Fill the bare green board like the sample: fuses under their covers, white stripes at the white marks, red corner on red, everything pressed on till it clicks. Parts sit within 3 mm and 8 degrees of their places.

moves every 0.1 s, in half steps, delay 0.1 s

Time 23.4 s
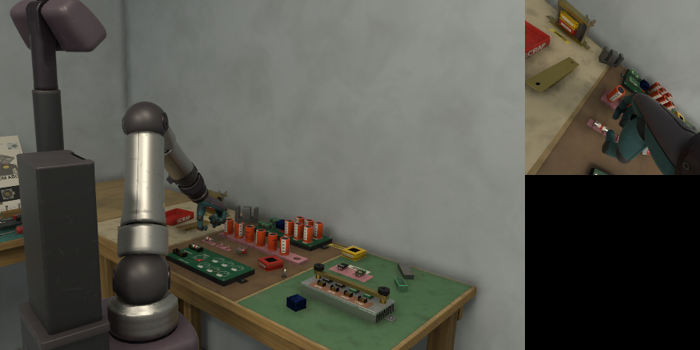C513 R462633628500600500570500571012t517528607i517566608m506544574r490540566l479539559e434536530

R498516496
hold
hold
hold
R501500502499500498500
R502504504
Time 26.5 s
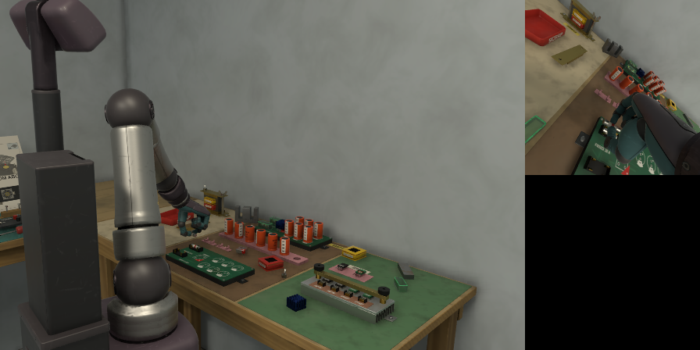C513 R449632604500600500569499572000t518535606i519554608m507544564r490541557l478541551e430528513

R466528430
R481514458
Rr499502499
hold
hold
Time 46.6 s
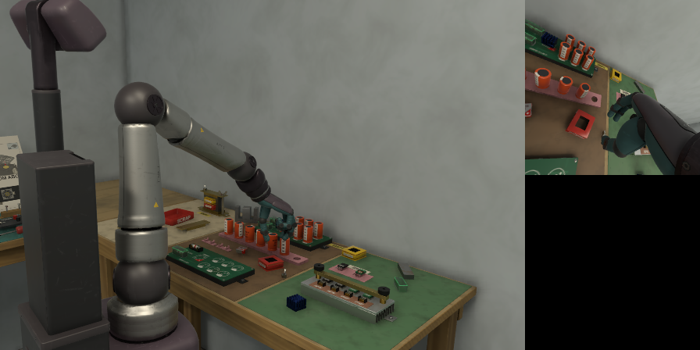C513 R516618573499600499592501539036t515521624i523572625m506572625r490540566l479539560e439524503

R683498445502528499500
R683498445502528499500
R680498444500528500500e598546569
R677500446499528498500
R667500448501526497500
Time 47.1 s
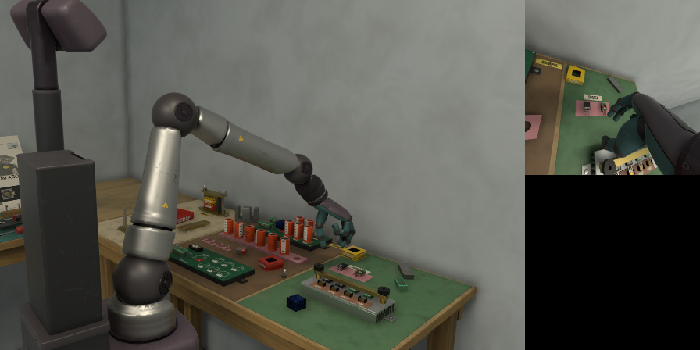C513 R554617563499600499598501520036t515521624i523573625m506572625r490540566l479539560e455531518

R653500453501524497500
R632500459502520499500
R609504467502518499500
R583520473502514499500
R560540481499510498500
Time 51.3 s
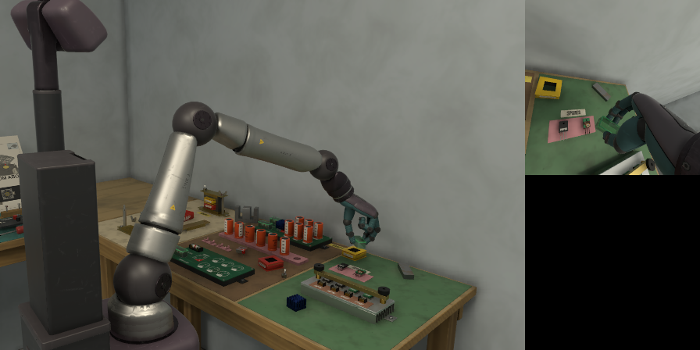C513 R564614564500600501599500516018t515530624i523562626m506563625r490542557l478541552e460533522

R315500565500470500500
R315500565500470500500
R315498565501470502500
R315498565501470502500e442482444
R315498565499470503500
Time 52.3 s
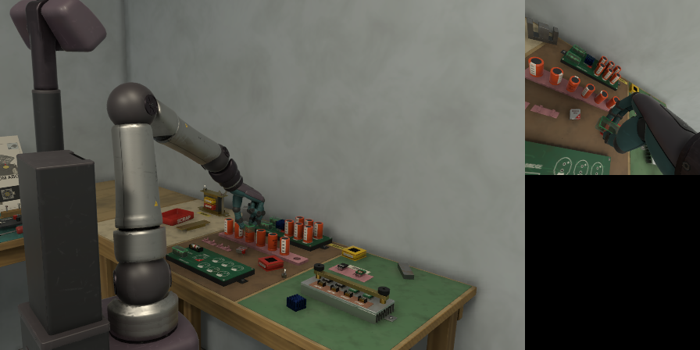C513 R492614590500600500584500554018t515530624i523562626m506563625r490542556l478542551e434524501

R357544551501476502500
R381564543501480502500
R406572532500484500500
R432570521500488500500
R457554513
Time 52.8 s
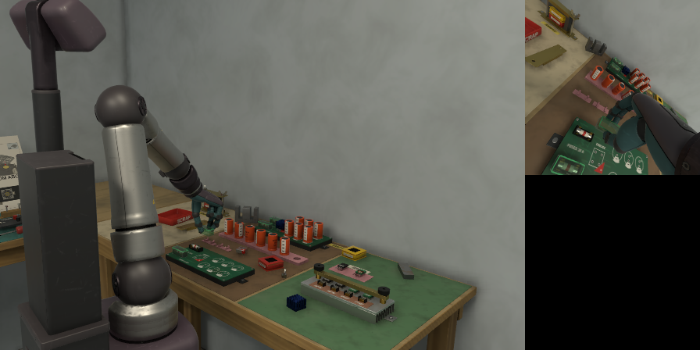C513 R459623602500600500573500569018t515530624i523562626m506563625r490542556l478542551e427526506

R476532506501496502500
hold
hold
hold
R498500496t501522493i499488496m500490496
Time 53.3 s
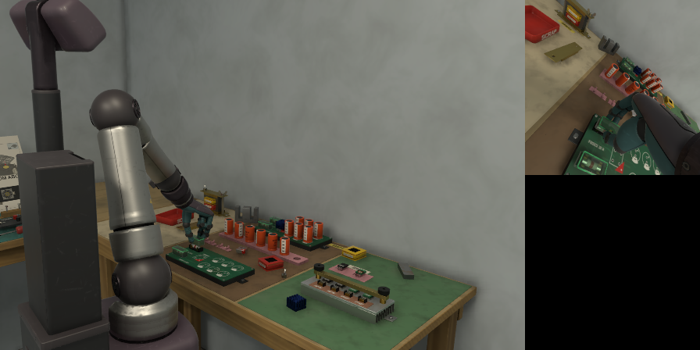C513 R454630604500600500570500571018t515530624i523562626m506563625r490542556l478542551e423528511

R497504495t502525491i499486495m500488495
R497506495t502526490
R498508496
R499508498t503526490
R499510498
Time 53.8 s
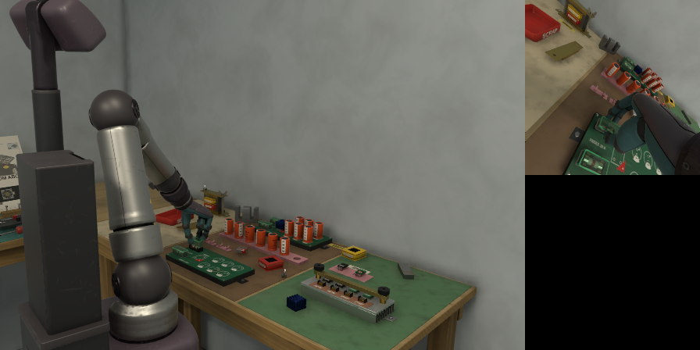C513 R453632604500600500570500571017t514530624i524562625m507563625r490542556l478542551e422528511

R501512497
R501514497
R501516497
R499518498
R499518498
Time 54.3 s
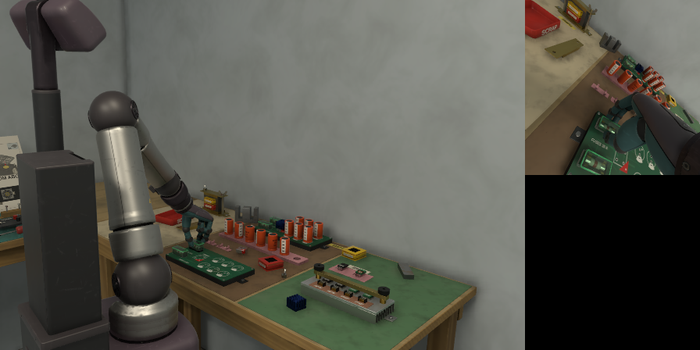C513 R453634604500600500570500571017t515530624i524562625m507563625r490542556l478542551e421529512

R499516498
R499518498
R499522498
hold
hold
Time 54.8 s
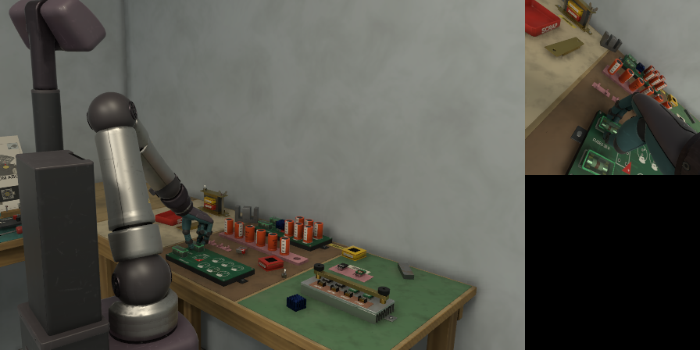C513 R453636604500600501570499571017t515530624i524561625m507562624r490542556l478542551e420530514

hold
R499512498t502514496i499494498m499494498
R499504498t500501500i500500501m500499500
R499500498t500498500i500502500m500502500
R499494498t500496500i500504500m500504500
R501484497t500494500i500507499m500506500r500499502l500499501
R503468496t501495500i500507500m500507501r500499504l500499504
R513446498500498500500t501498500m500504501l500499503
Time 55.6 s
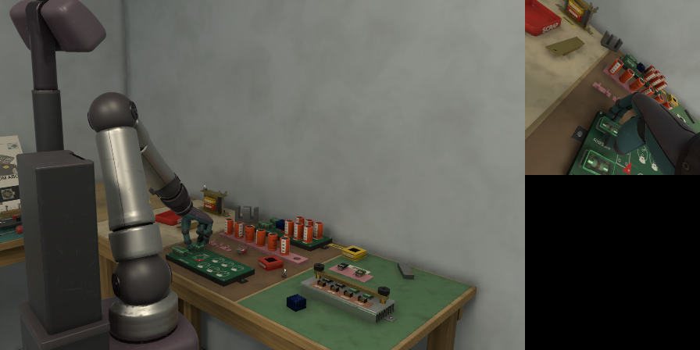C513 R453635604500600500570500571026t514525624i524566625m507566624r490542557l478541551e421530513

R525428501500492500500t501495500i499506500m500506500r500499506l501499505
R555416503500484500500m500504500
R586420505500476500500r500499505l501499504
R609440507500470500500r500500502l500500502
R621464508500466500500r500500502
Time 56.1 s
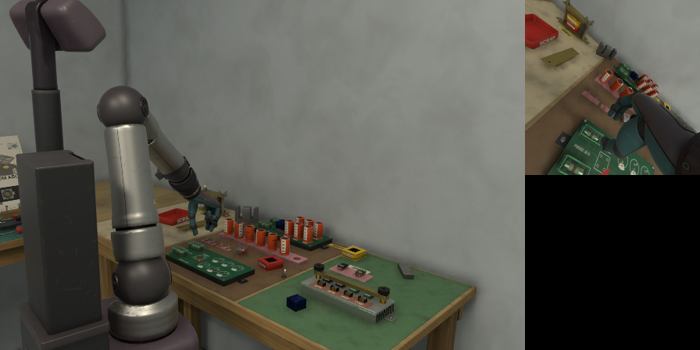C513 R458624605500600500566500575040t515519624i524574625m507574625r490540564l478539557e430526506

R621486508500464500500l500500501
R615504506500466500500
R590526505502474499500
R561548500502482499500
R530562501
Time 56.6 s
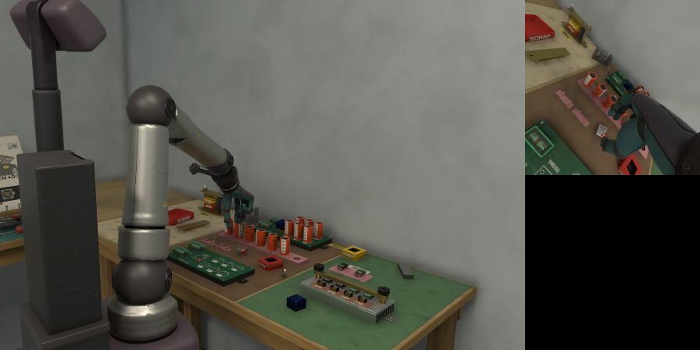C513 R484619607499600499546501589041t515518624i523575625m507574625r490540566l478539560e443526509

R513568498
R503556496
R500542496
hold
hold
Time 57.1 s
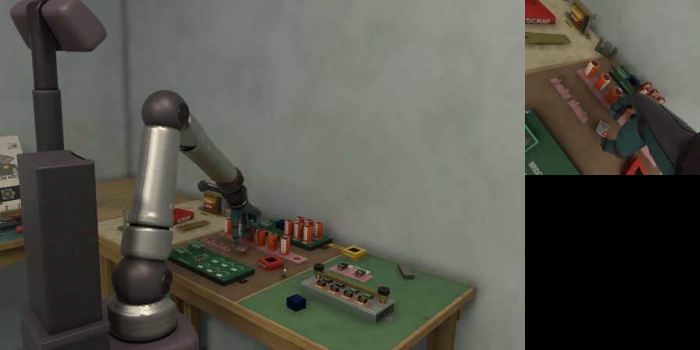C513 R488631607500600500542500591041t515518624i523575625m507574625r490540566l478539560e448528515

R499502498
hold
hold
hold
R502506499
R504514503499498498500
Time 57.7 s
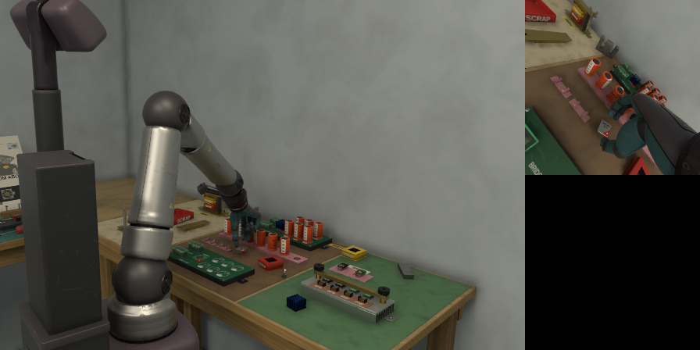C513 R487633607500600500542500591041t515518624i523575625m507574625r490540566l478539560e449529516

R505526504
R504534503t500504500i500496500m500496500
R502530499
R501524497t500504500i500496500m500496500
Rt500503500i500496500m500496500
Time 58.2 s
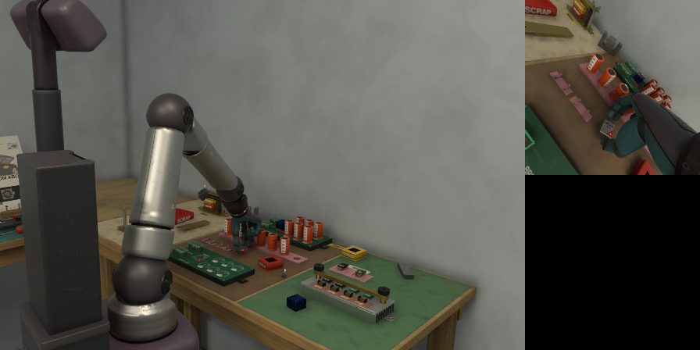C513 R488638608500600499541500591036t515521624i523572625m507571625r490540566l478539560e450530520

Rt500503500i500496500m500496500
R499500498t499503500i500496500m500496500
Rt499503500i500496500m500496500
Rt500500501i500496500m500495500
Rt500499500i500496500m500501500
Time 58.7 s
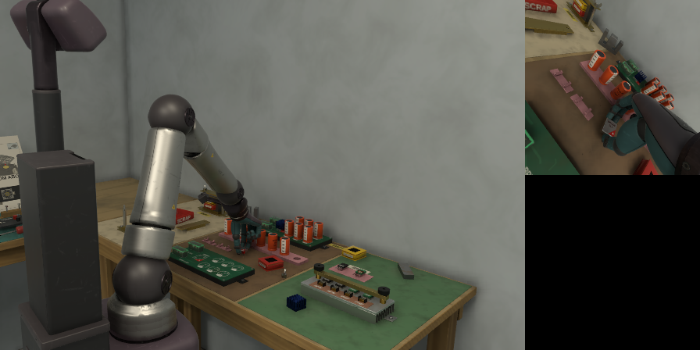C513 R488640608500600500541500591027t515525624i523566625m507566625r490540566l478539560e451531520

Rt500505499i500500499m500499499r500500499
Rt501512497i500499499m499497498r500500497l501500498
R499494498t502517496i499496499m499493498
R499482498i499493498r500500497l501501497
R501460497t501514497i499492498m500492497r500500497
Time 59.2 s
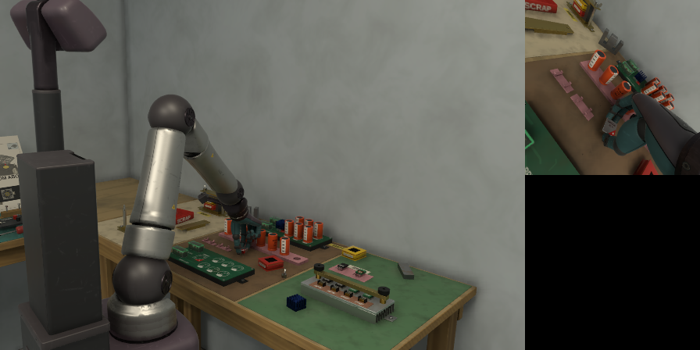C513 R488640608500600499541500591024t515526624i524566625m506566625r490540564l479539558e451531520

R501430497m500491497r500500497l501500498
R497408495r500500497l500500498
R490394489500504500500m500492497l500500498
R469398480500510500500r500501497l500500498
R444414461500520500500
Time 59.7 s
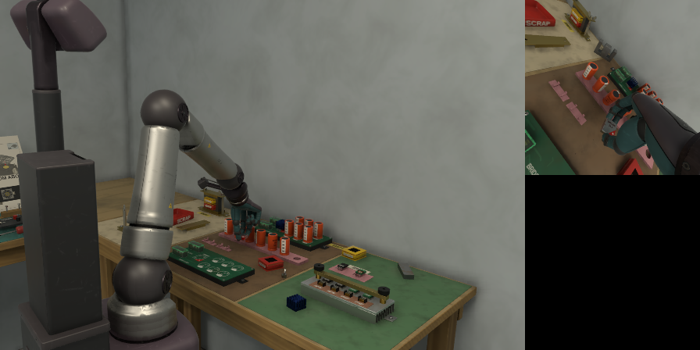C513 R488626608500600500541500591024t515526624i523565625m506565625r490540560l479540555e447527513

R419446447501528502500t500515496r500501498l500501498
R402486436501534502500
R396526432501536502500
R396556432500536500500t501515496r500501499l500501499
R409574441500530500500e465500489
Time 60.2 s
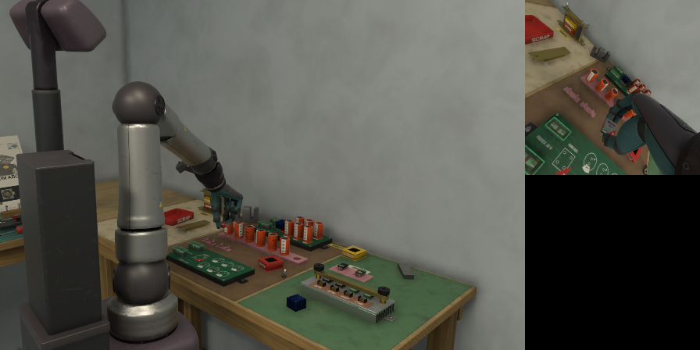C513 R472617598500600500558500582024t515526624i524565625m507565625r490541557l478541552e437523498

R430580455500524500500
R457570473r499501499
R477554485500508500500
R492532493
hold
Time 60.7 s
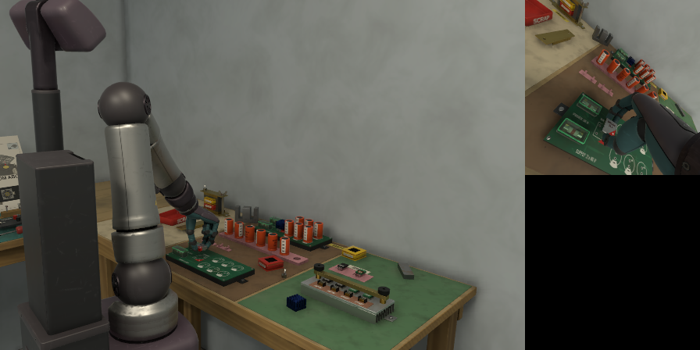C513 R458632589500600500570500572024t515526624i524565625m507565625r490543556l478542551e431524499

hold
hold
hold
R499502498t501517495i499493498m499492497
R499504498t501518495i499492498
R499506498m499491497
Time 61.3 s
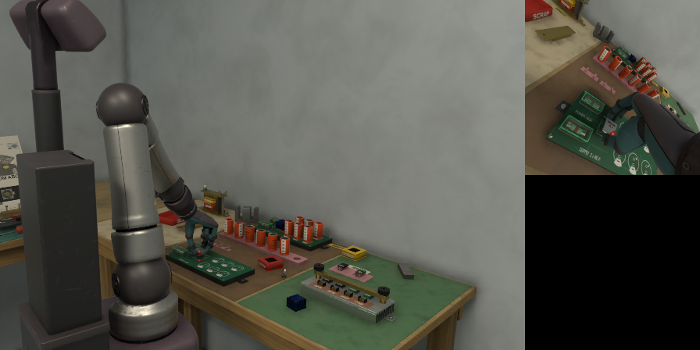C513 R458634589500600500570500571024t515526624i524565625m507565625r489543556l478542551e430524501

R501506497
R501506497
R501508497
R502508499
R502510499t501513496i499494498m500493497
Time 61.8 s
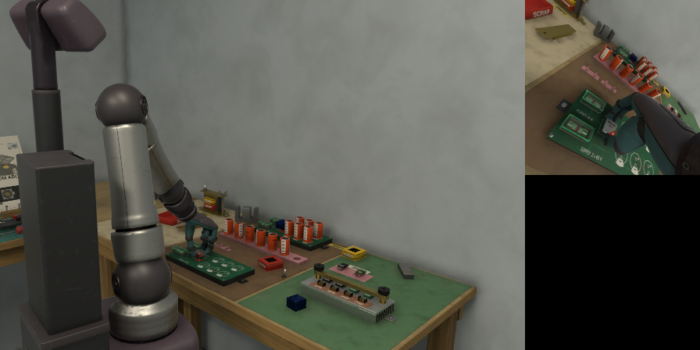C513 R458635589500600500570500571024t515526624i524565625m506565625r489543556l478542551e429525502

Rt500505499i500498499m500498499
R499502498t500499500i500501500m500501500
Rt500497500i500503500m500503500
Rt500495500i500505500m500505500
Rt500495500i500506500m500507500r500500503l501498502
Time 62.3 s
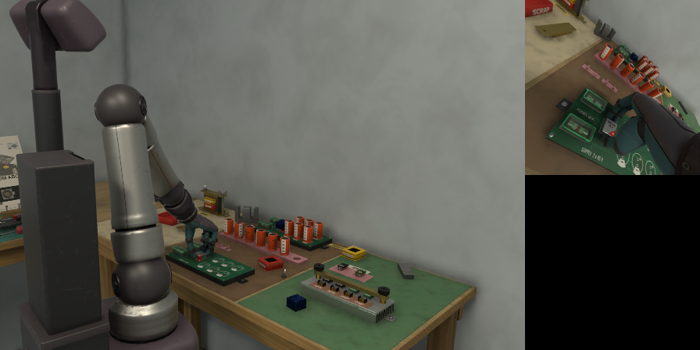C513 R458637589500600500570500571028t515524624i524567625m506567625r489543556l478542551e428525503

Rt500498500m500505500r500499504l500499502
Rr500498507l501498505
R501498497l500500504
R501490497r500501503l500500502
R501480497t500506500i500495500m500494500r500500503l501499504
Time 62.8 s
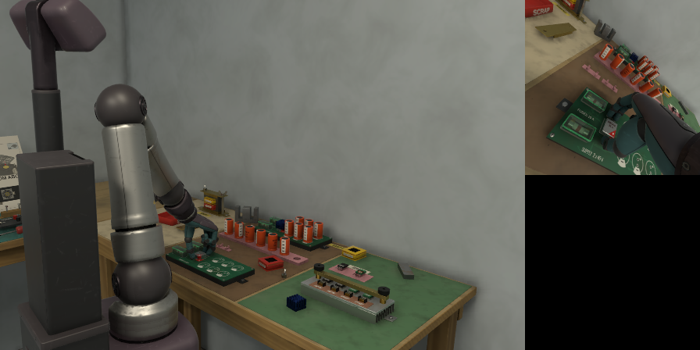C513 R458636589500600500570500571037t515521624i524573625m506573625r490541563l478540556e428525503

R500474496t500512500i500489500m500488500l501499503
R501476493t500511500i500489500m500488500
R502484495t500510500i500490500m500495500
Rt500503500i500496500m500495500
Rt500503500i500497500
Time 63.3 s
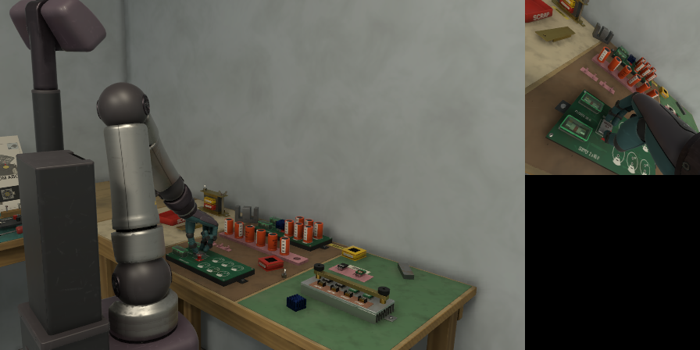C513 R458633588500600500570500571013t515533624i524561625m506561625r490541566l479539559e430524499

R499500498m500498499
Rt501508498i499495499m500496498r500500498l500500499
Rt501503499i500499499m500498499r500499500l501500500
R501500497t501508498i499497499m500495499r500500499l500500499
R501502497t500499500i500500501m500501500r500500501l500500501
